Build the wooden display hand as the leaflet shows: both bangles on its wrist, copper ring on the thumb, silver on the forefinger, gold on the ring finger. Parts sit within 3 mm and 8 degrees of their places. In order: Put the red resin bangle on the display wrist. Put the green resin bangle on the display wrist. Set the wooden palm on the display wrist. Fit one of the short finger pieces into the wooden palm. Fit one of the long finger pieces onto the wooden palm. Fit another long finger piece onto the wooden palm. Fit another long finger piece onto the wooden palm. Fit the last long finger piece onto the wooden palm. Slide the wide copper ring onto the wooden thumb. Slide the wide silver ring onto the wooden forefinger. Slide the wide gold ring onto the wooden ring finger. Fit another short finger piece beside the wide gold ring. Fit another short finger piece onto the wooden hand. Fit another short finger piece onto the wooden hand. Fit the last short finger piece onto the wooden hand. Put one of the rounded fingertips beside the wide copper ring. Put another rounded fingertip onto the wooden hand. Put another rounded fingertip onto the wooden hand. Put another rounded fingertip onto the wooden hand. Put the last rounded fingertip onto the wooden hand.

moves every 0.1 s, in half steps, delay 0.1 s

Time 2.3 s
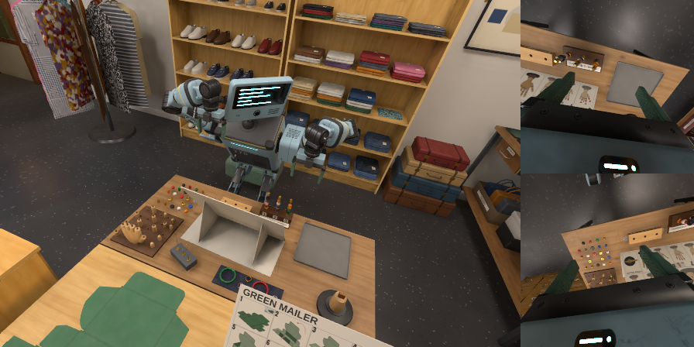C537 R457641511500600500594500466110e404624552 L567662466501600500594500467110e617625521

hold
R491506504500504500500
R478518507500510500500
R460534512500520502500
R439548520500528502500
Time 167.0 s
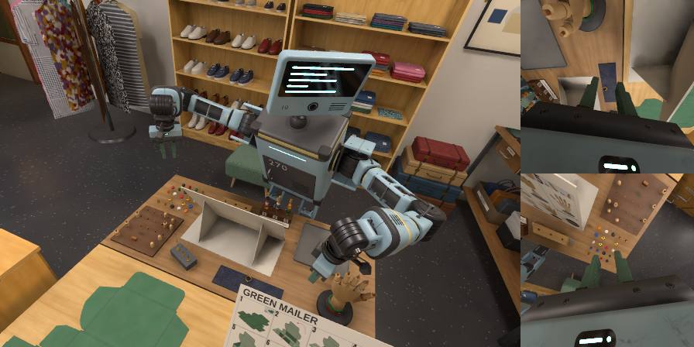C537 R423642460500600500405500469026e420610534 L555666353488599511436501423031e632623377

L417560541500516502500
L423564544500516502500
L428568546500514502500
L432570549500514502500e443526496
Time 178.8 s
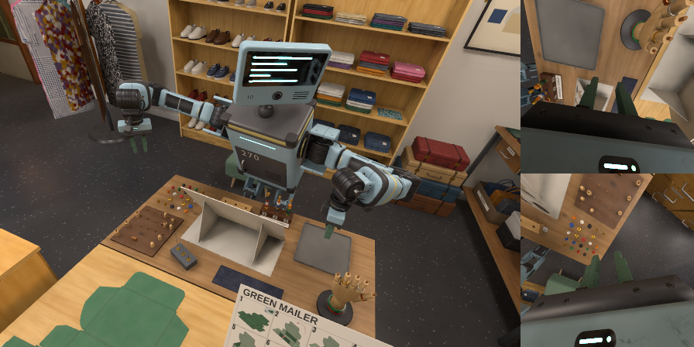C537 R393642466500600500407500463026e385610539 L574659389500600500465500406032e640626422

R518538480500530500500
R518540478500534500500
R518542478500536500500
R518544478500536500500
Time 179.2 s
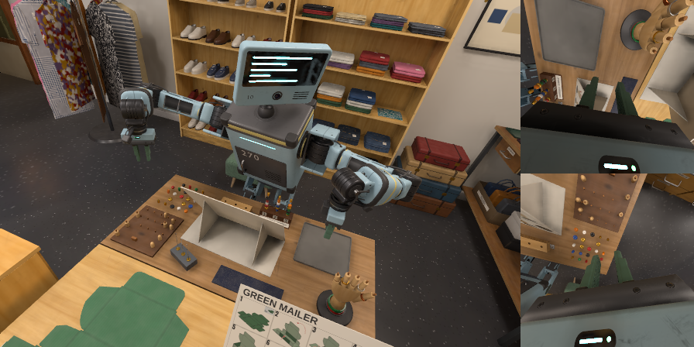C537 R397650462500600500401500486026e384611536 L574659389500600500466500406032e640626422

R518544478500536500500
R518542478500536500500
R518542478498536500500e501500482
R520544478498536500500e501500482
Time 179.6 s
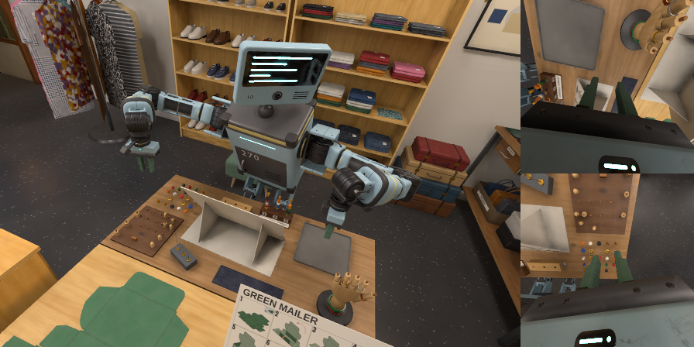C537 R401660457500600500401500513026e384612532 L574659389500600500466500406032e640626422

R518542478500536500500e500504477
R518542478500536500500e501506473
R518542478500536500500e503500474
R518544480500536500500e503502472
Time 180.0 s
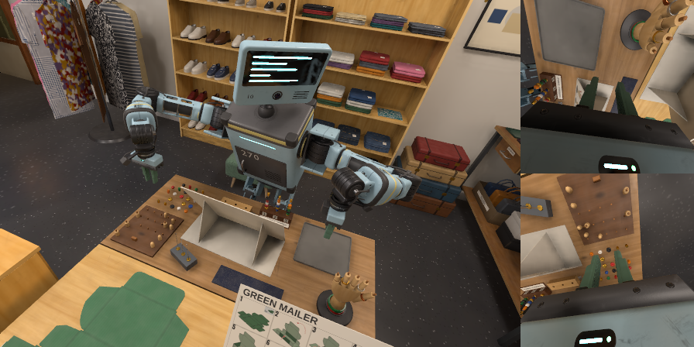C537 R405669452500600500408500540026e384613526 L574659389500600500465500406032e640625422

R518540478498536500500e504504470
R518544478500536500500e501512471
R518544480500536500500e504510468
R516544479500536500500
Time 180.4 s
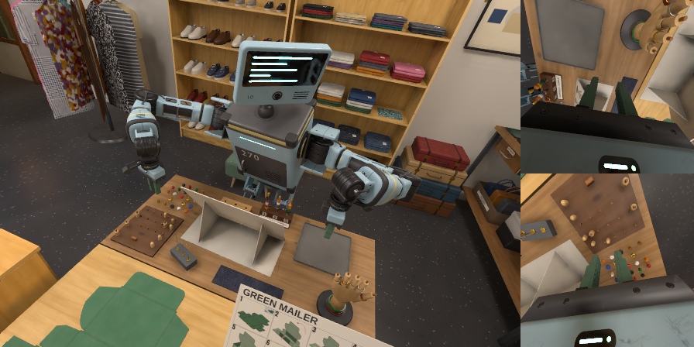C537 R409678447500600500423500563026e385614520 L574659389500600500466500406032e640626422

R516542479500536500500
R518544480498536500500
R517546482500536500500
R515546483500536500500
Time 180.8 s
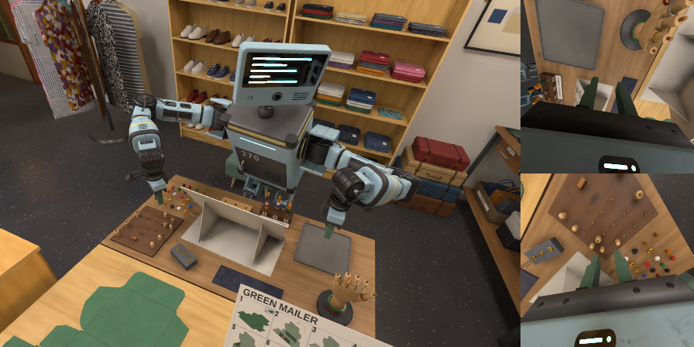C537 R413688443500600500443500582026e386616513 L574659389500600500466500406032e640626422

R515546483500536500500
R512546485500536500500
R512548486500536500500
R509548490500536502500
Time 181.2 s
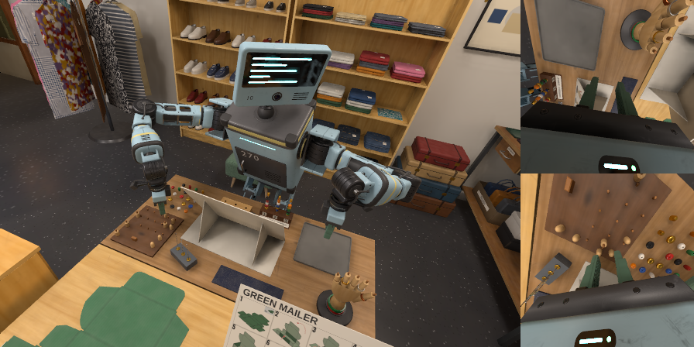C537 R415698439500600501467500595026e387620507 L574659389500600500466500406032e640626422

R506546493500528502500
R503540497498520500500
R502526500e501508496
R500508500500502500500e503494495
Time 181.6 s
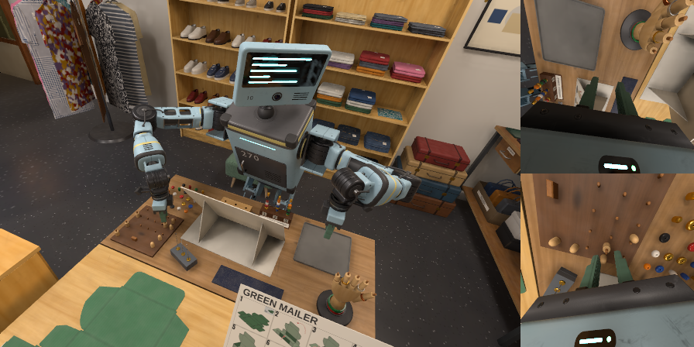C537 R417708438500600500486500599026e388624503 L574659389500600500465500406032e640626422

Re503494495
hold
hold
hold
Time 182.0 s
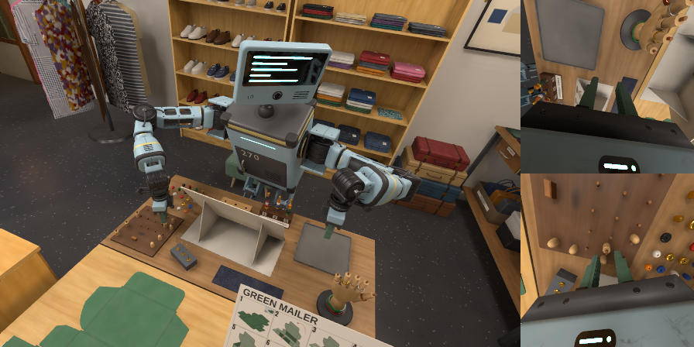C537 R417708437500600500486500599026e388624502 L574659389500600500466500406032e640626422

R498518501
R496536501
R496544501
R500540500
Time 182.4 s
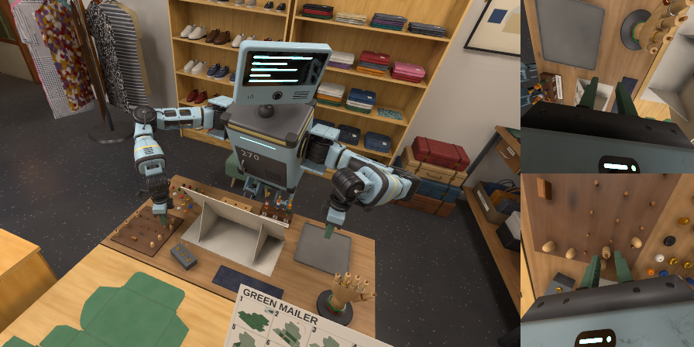C537 R416713438500600500486500599026e388626502 L574659389500600500465500406032e640626422

R502524500
hold
hold
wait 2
R500500498500500500474
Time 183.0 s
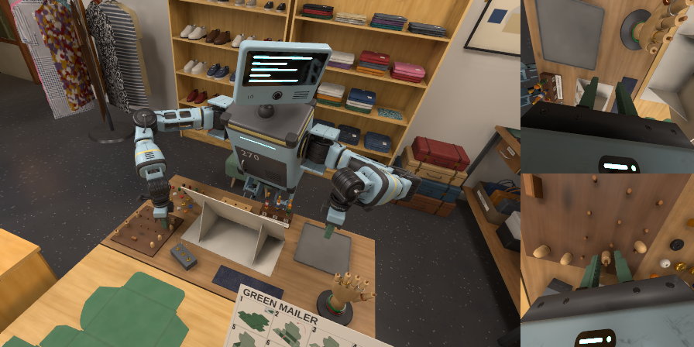C537 R416717438500600500486500599026e389629501 L574659389500600500466500406032e640626422

hold
R500500500
hold
hold
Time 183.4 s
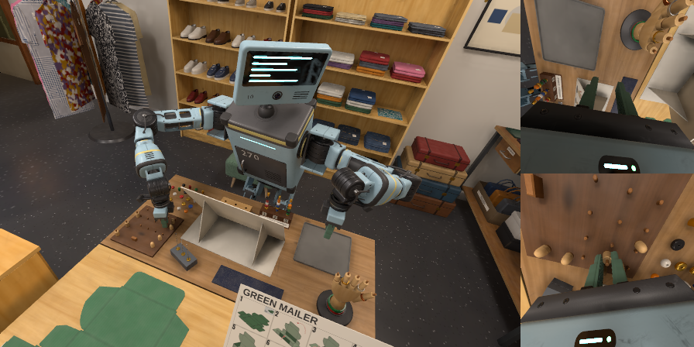C537 R416717437500600500486500599015e389629501 L574659389500600500466500406032e640626422

hold
R500480500
R500456500
R498428500
R498412500
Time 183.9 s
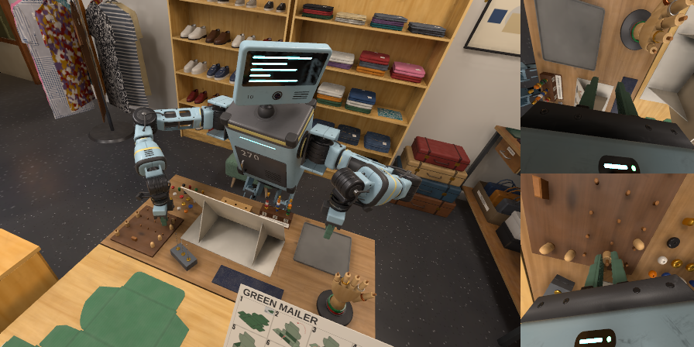C537 R416713437500600500486500599015e388627502 L574659389500600500465500406032e640626422

R500410498e497456518
R502420500500496500500e501458513
R500434500498484500500
R500448498499470498500
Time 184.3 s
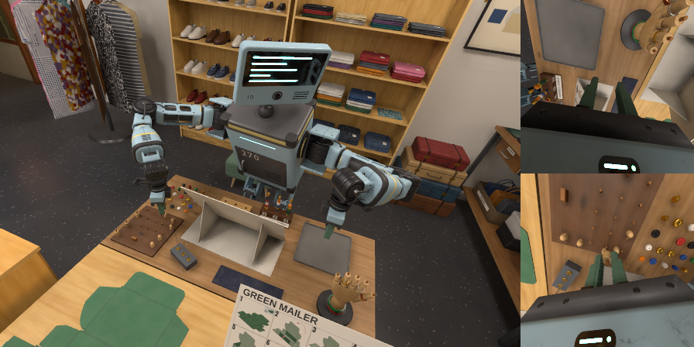C537 R416694438500600500485500599015e388618506 L574659389500600500465500406032e640626422

R499454498498464500500
R499454498496464499500
R500454498496464499500
R500454498496464499500
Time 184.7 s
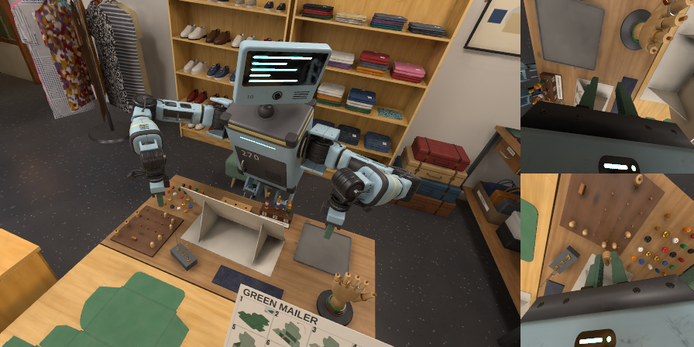C537 R416683437501600497461503592015e387614509 L574659389500600500465500406032e640626422

R500454498496464499500
R499454498498464501500
R499454498498464501500
R501454496496464501500
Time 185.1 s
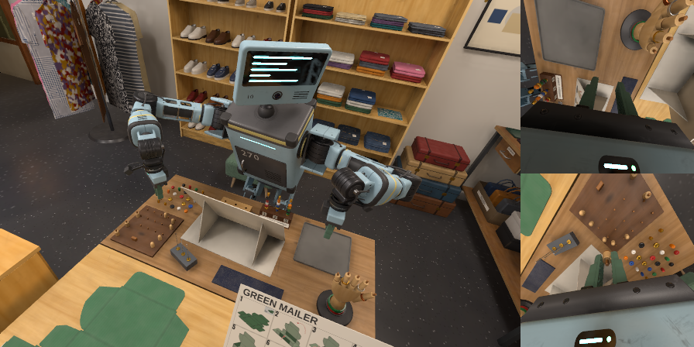C537 R416673437502600495437505578015e387612511 L574659389500600500465500406032e640626422

R501452496496464501500e503484505
R499454496496464501500e505478505
R498454493496464501500e503484503
R498454493496464501500e504486501
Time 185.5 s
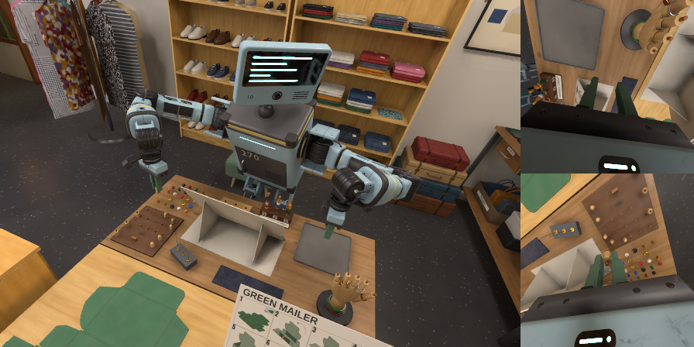C537 R416663436503600493418507557015e388608512 L574659389500600500466500406032e640626422

R498454491496464501500e505488495
R499462487496464501500e503494495
R498486483495464503500e502500490
R501514480495464503500
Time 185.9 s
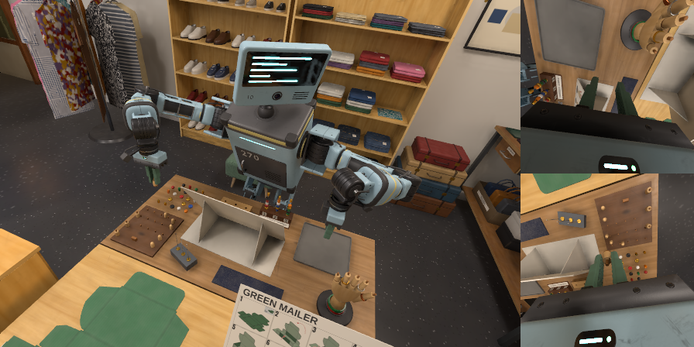C537 R416653434504599490406507533015e388606512 L574659389500600500465500406032e640626422

R502534484496466501500
R501536490496470501500
R500524498498482501500
R500508500
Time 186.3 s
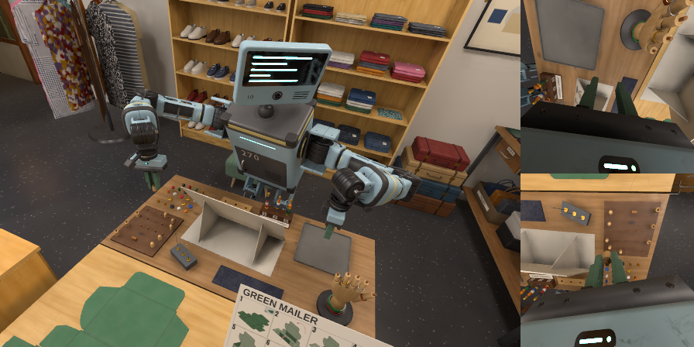C537 R416658431506599489400506508015e388609510 L574659389500600500465500406032e640626422

hold
hold
B500501501
B500504505
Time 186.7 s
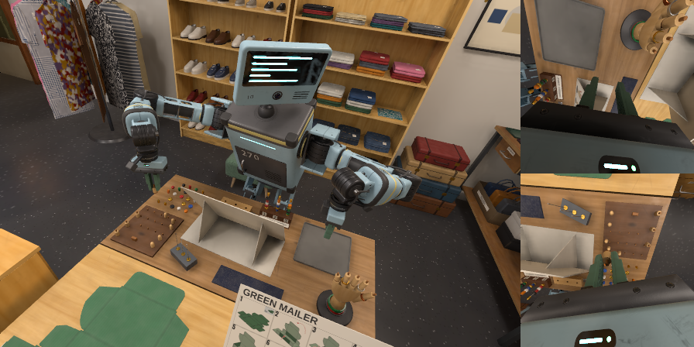C537 R416659431505599488400506505015e388609510 L574659389500600500466500406032e640626422

B500508511
B501512517
B501516522
B501520527
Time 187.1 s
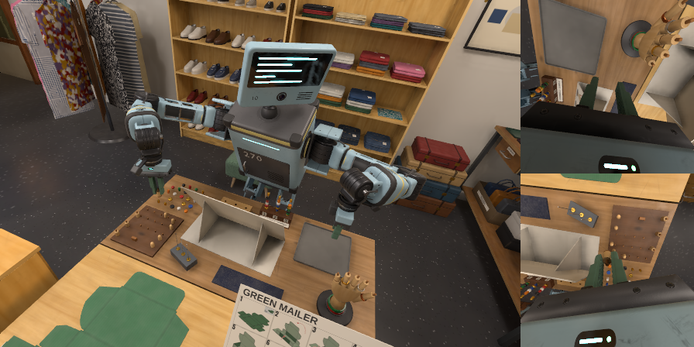C537 R423659425506599488400506501015e391609504 L582659389500600500469500405032e646626424

B500524532
B500527537
B500530541
B501532544
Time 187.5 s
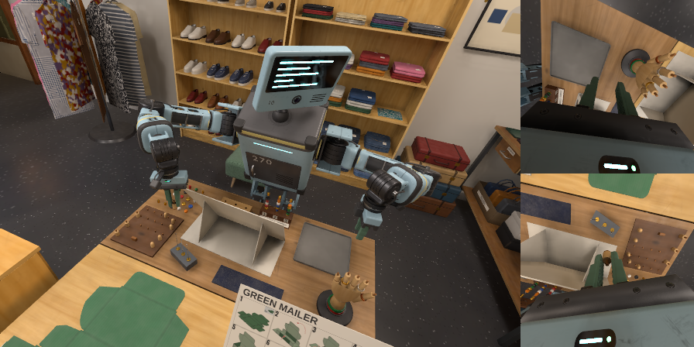C537 R442659410507599489401506491015e402609487 L605659391500600500479500402032e663626431

B501534546
B500535549
B500537551
B500538553
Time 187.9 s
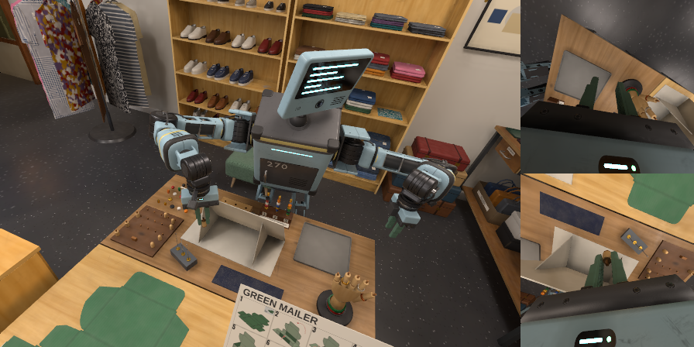C537 R473659392509599490403506477015e421609463 L636659396500600500493500400032e688626445

B500538553
B500538553
B500537551
B500536550
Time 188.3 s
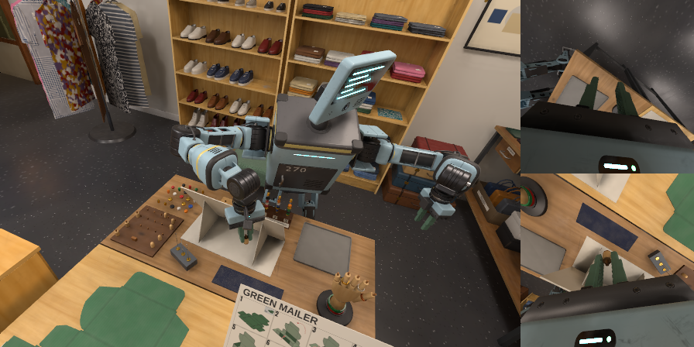C537 R509659378510599492408506462015e447609439 L670659408500600500509500400032e713626464

R500500502498500500500 B501535549
B501533546
B501531543
B500529539
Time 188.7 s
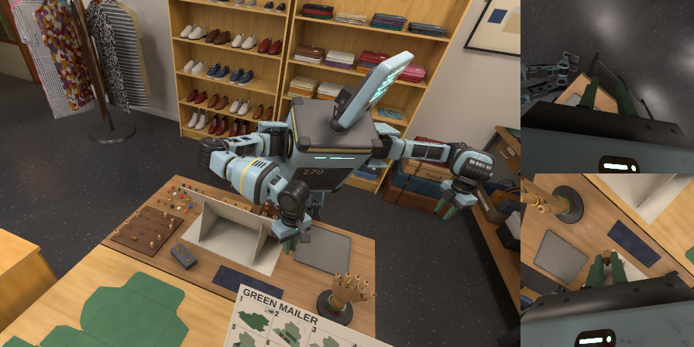C537 R543659370511599493414506449015e473609422 L698659423500600500524500403032e732626485

B500525535
B500522530
B501518525
B501514519
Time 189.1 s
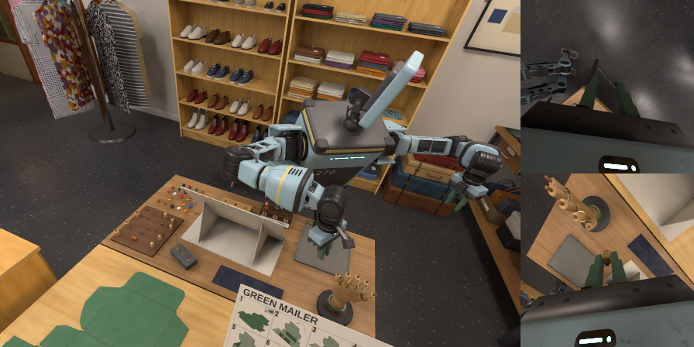C537 R568659368512599494420506440015e494609411 L716659437500600500533500406032e745626503

B501510514
B500506509
R498500500
hold
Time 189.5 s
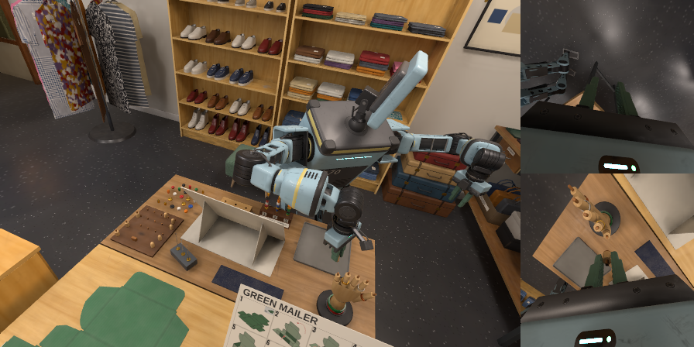C537 R577659367512599494422506437015e503609408 L723659442500600500537500407032e750626510

hold
hold
hold
hold
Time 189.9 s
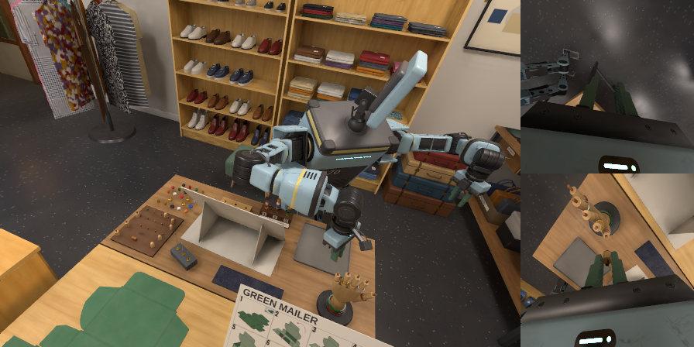C537 R576659367512599494422506437015e503609408 L722659442500600500537500407032e750626510

hold
R500500498500498500500
R504498493498486500500
R507498487496472499500
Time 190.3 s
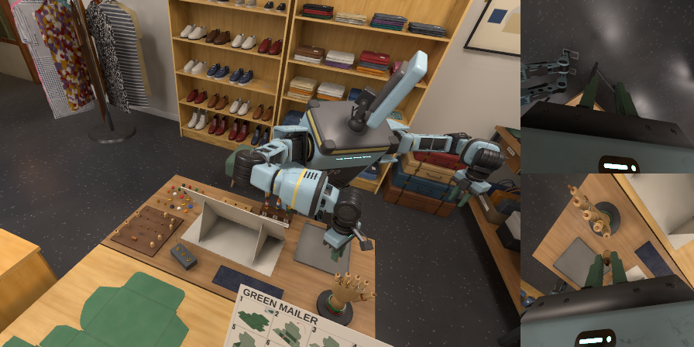C537 R577659367512599494424506436015e503609408 L722659442500600500537500407032e750626510

R508500485494464499500
R508502485492464498500
R507506489492466500500
R506514491494466500500
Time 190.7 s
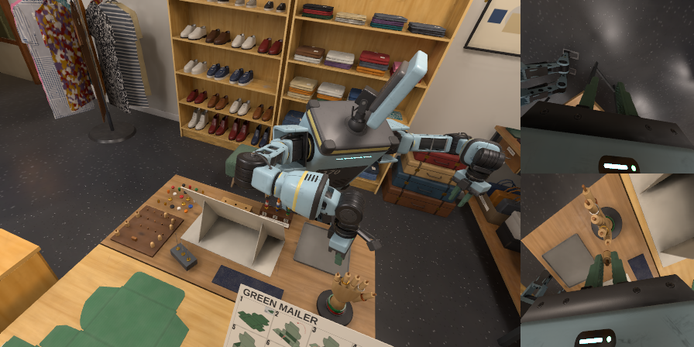C537 R578659364515599493442503418015e504611407 L722659442500600500537500407032e750626510

R505520495496472499500
R505520497496484499500
R502514499498492500500
hold
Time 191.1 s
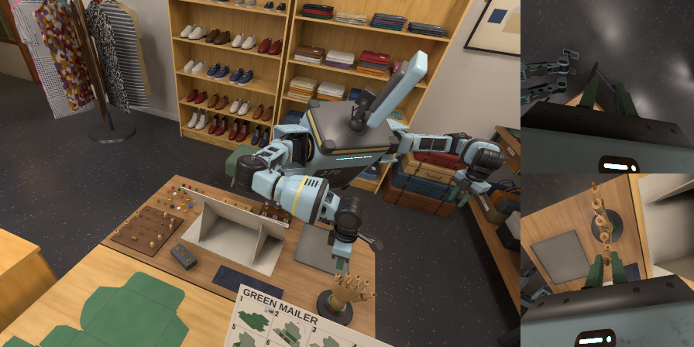C537 R579663363516598493457500410015e504613406 L722659442500600500537500407032e750626510

hold
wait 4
R500510500498500500500
R500520500
R500526500
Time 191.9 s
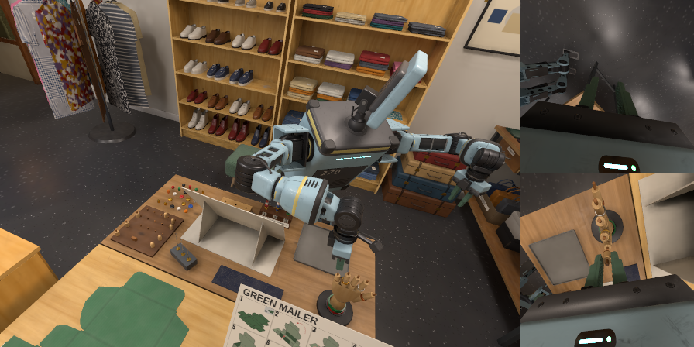C537 R580664363516598492458500409015e504614406 L722659442500600500537500407032e750626510

R502524499
R502522499
R502518499e500498500
R502518499
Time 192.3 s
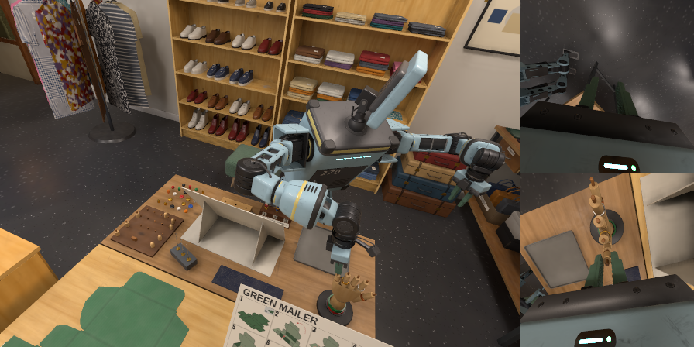C537 R580669362516598492458499409015e504616405 L722659442500600500537500407032e750626510

R504518499
hold
hold
R500506500500500500510
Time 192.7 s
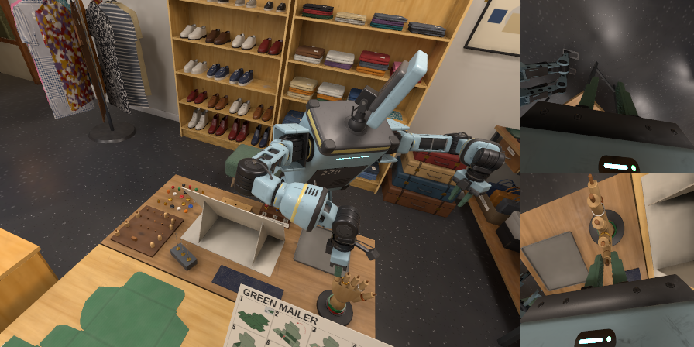C537 R580672362516598492458499409015e505616405 L722659442500600500537500407032e750625510

hold
R500502500
hold
hold
hold
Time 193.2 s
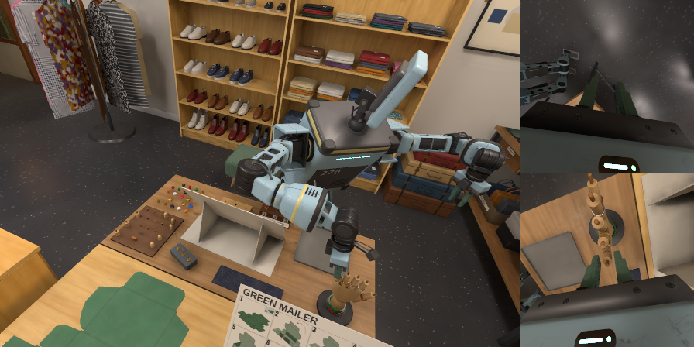C537 R580673362516598492458499409025e505616405 L722659442500600500537500407032e750625510

R498480501
R493460502
R484442504
R473440499501498502500
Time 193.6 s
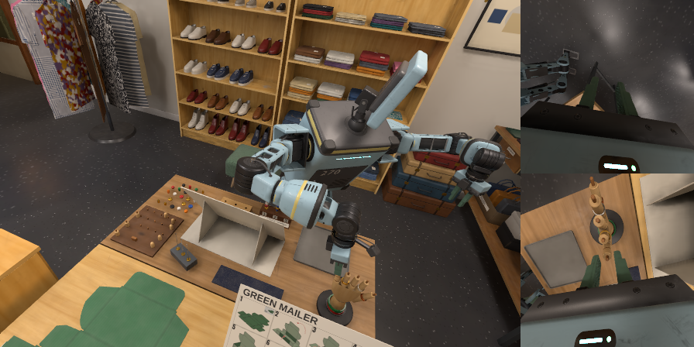C537 R579667363516598492458499409025e504615405 L722659442500600500537500407032e750625510

R447468489503498505500
R427504477502496507500
R433520479504496507500
R455516484502498507500
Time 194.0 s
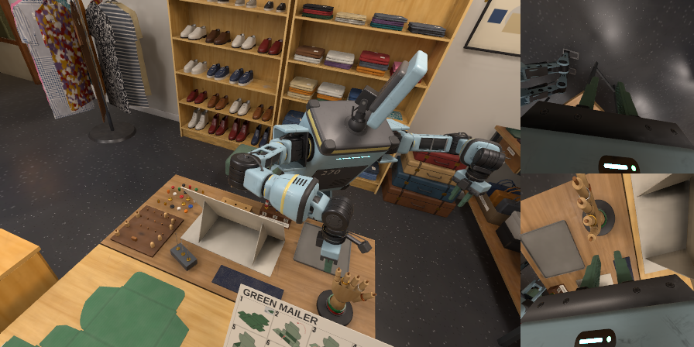C537 R567663360513599494460499408025e499614409 L722659442500600500537500407032e750625510

R479508493
hold
hold
hold
hold
